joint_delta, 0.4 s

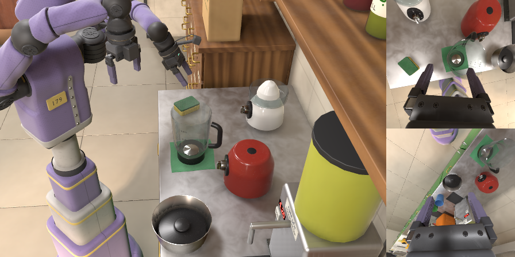R joints 148 -13 -127 45 -20 104 -134, 323 59 1360, 0 0 -100, 0 100 0, 68. L joints 80 115 -73 138 74 -69 -121, 254 366 1158, 48 21 -85, 50 -86 7, 67. Torso joints 500. Camera 1006 -475 1921, -49 57 -66, 76 65 0

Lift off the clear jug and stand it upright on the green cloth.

R501501500501500499500500 L499496502496501498499500
